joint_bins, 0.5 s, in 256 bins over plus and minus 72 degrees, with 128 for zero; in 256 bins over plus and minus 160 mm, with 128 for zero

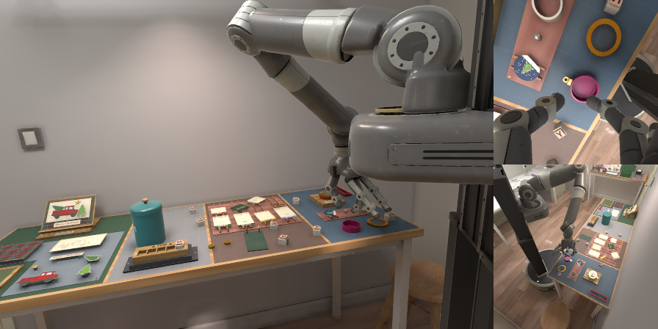R joints 16 69 -53 131 85 53 58, 181 -356 84, -5 -5 -100, -81 58 1, 33, tips 0 -29 176, 30 124 157, 0 27 178, -30 125 157. Torso joints 864. Base. Camera 159 572 433, 37 -91 -21, -93 -36 -7

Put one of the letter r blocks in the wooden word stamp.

161 135 124 111 113 139 131 55 128 128 128 128 128 128 128 128 128 128 128 128 128 128 128 128
